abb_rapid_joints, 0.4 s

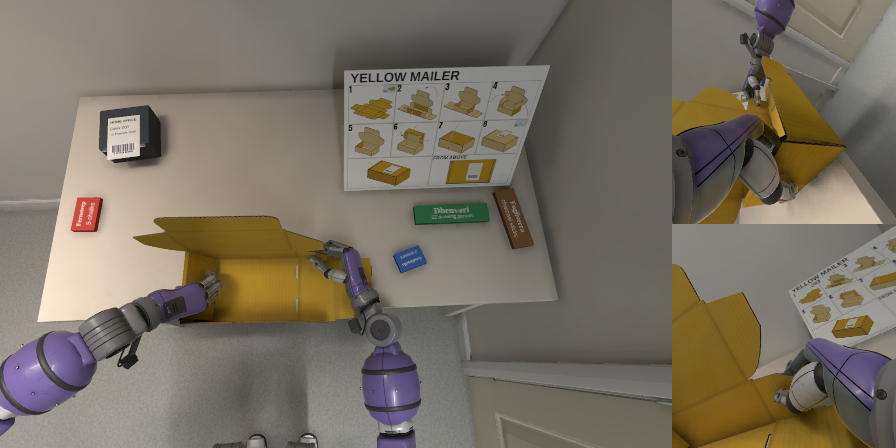R joints 36 23 -5 91 93 -29 -6, 589 -152 848, 36 87 -34, 92 -27 30, 0, tips 17 40 123, 22 53 126, 4 51 124, -12 50 120. L joints 73 52 -60 117 -130 47 146, 520 106 840, 56 8 -82, -13 99 1, 39, tips 14 -21 123, 21 -75 125, 4 -75 124, -12 -74 122. Torso joints 390. Base. Camera 369 -189 1721, 32 -1 -95, 0 -100 1
T_ROB_R: MoveAbsJ [36.3,23.3,-5.4,90.6,93.2,-29.0,-5.6], vmax, fine, tool0;
T_ROB_R: g_MoveTo 0.0;
T_ROB_R: Set_thumb [16.6,40.5,123.3];
T_ROB_R: Set_index [22.0,53.1,125.9];
T_ROB_R: Set_middle [3.7,50.8,123.7];
T_ROB_R: Set_ring [-11.6,49.7,119.8];
T_ROB_L: MoveAbsJ [72.5,51.7,-60.0,116.7,-130.0,46.6,146.1], vmax, fine, tool0;
T_ROB_L: g_MoveTo 38.9;
T_ROB_L: Set_thumb [13.6,-21.0,123.4];
T_ROB_L: Set_index [21.3,-74.7,124.7];
T_ROB_L: Set_middle [3.9,-75.2,124.3];
T_ROB_L: Set_ring [-12.4,-74.0,121.7];
Set_torso [389.6];
Set_base [0.0,0.0,0.0];

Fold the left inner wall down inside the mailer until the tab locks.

T_ROB_R: MoveAbsJ [36.3,23.0,-5.5,90.4,93.3,-29.1,-6.1], vmax, fine, tool0;
T_ROB_R: Set_thumb [13.6,67.5,110.3];
T_ROB_R: Set_index [18.5,30.2,114.0];
T_ROB_R: Set_middle [4.6,43.8,120.2];
T_ROB_R: Set_ring [-11.5,48.8,119.3];
T_ROB_L: MoveAbsJ [71.9,52.5,-60.0,116.2,-129.6,45.3,145.0], vmax, fine, tool0;
T_ROB_L: g_MoveTo 15.9;
T_ROB_L: Set_thumb [16.2,-37.2,121.0];
T_ROB_L: Set_index [20.5,-63.8,123.6];
T_ROB_L: Set_middle [3.9,-69.4,124.1];
T_ROB_L: Set_ring [-12.4,-69.4,121.7];
Set_base [-0.1,-0.1,0.0];
